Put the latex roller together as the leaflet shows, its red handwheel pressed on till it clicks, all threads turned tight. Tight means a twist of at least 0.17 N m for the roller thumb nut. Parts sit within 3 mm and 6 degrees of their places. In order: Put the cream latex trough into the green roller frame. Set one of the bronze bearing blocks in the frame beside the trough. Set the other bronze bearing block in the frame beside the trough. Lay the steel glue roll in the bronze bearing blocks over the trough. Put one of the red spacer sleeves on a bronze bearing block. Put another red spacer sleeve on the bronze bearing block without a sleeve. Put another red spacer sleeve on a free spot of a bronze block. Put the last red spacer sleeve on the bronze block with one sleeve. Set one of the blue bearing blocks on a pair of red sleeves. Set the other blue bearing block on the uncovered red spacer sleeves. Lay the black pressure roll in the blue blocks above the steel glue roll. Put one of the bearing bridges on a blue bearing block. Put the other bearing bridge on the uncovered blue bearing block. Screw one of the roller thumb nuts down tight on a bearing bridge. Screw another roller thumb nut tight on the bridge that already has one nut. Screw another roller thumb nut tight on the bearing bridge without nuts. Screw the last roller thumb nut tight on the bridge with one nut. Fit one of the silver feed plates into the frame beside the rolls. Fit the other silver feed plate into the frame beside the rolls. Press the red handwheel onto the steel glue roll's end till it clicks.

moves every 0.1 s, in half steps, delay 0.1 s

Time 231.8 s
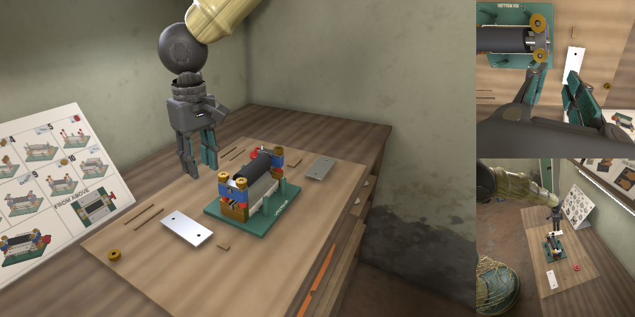C529 R471568379501600501431501428037e568444383

R404508444500436502500e440566487
R402506444500438502503e439568481
R402508442500438502500e437572475
R404512444500438502500e437576469
R412530448500440502500e437584465
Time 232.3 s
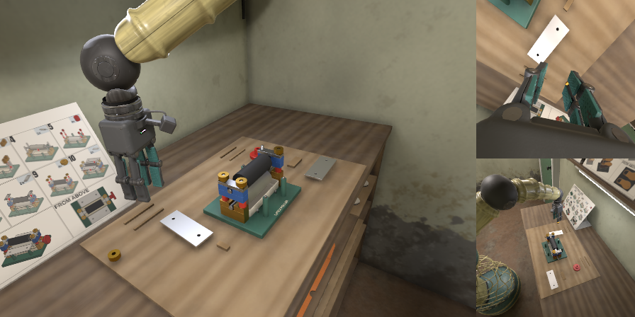C529 R445571363500600500484500401040e551464377

R422552453500448502500e442588463
R449578470500466502500e453582474
R475592485502484502500e471568487
R492578496
R498554500
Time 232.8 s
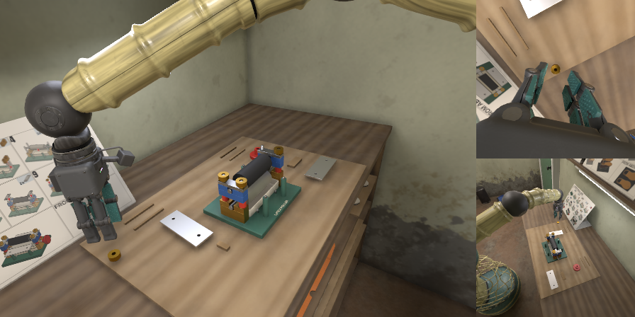C529 R431588354500600500518500402040e540484371

R500530500500500502500
R500516498
R502508500
hold
hold
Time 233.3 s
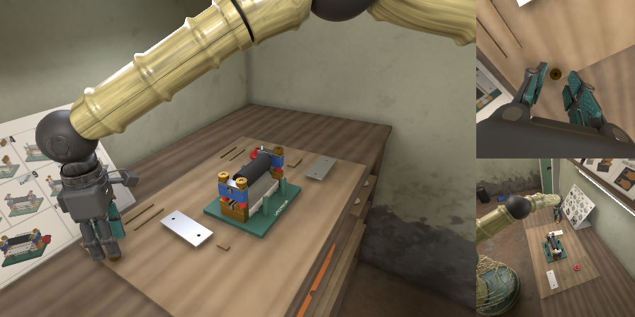C529 R430595354500600500518500402040e539487371

R500498500
R500502500
R500512500
R502524500
R502528500
R500524500
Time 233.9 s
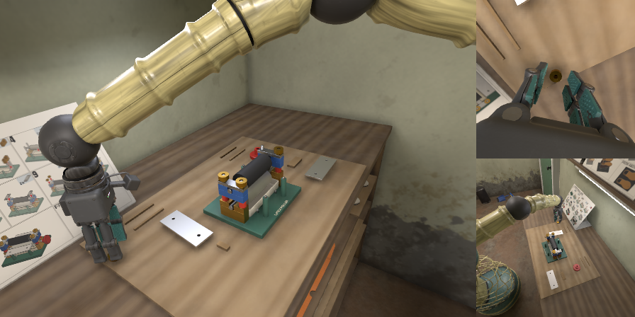C529 R431598354500600500518500402040e538489371

R500516500
R500508500
R500504500
hold
R500500500500500500471
